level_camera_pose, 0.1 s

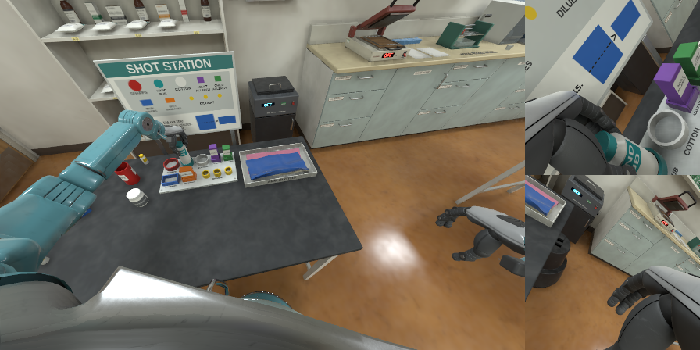R 435 405 139, 0 100 0, 23 0 97, 62, tips 15 8 124, 21 86 125, 4 85 125. L -341 504 547, -2 100 0, -19 -1 -98, 35, tips 16 -20 124, 21 -70 125, 4 -71 125. Base. Camera 608, 0 78 63, 100 0 0
R609601285500600500523500597062t500500500i500500500m500500500 L415626387498600500481499402035t500500500i500500500m500500500 B500500500

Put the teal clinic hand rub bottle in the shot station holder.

R609601285500600500523500597063 L415627386498600500481499402021t501488498i500508498m500504499
